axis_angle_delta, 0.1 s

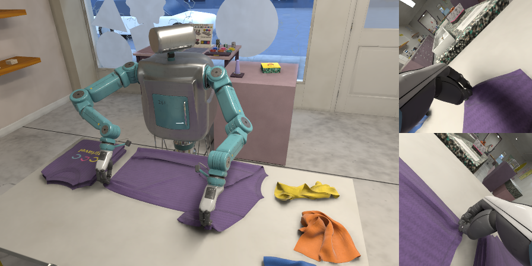R 555 -144 830, 0 0 -100, 100 -1 0, 0, tips 16 44 122, 22 55 125, 5 53 124. L 678 365 848, 1 0 -100, -100 0 -1, 0, tips 19 -49 121, 23 -58 126, 5 -44 121. Base. Camera 1389 607 1618, -83 -30 -48, -32 95 -4

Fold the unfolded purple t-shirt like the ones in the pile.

right position: -0.3 0.0 0.7; rotation: -0.47 0.88 -0.04 0.3; thumb: 0.3 2.7 -1.5; index: -0.3 -2.1 -1.1; middle: 0.0 -0.8 -0.4
left position: -0.9 0.0 2.0; rotation: -0.23 0.97 -0.05 0.4; thumb: 0.1 -2.3 -1.3; index: -0.4 2.4 -1.1; middle: 0.0 0.0 -0.1
base: 0.0 0.0 0.0
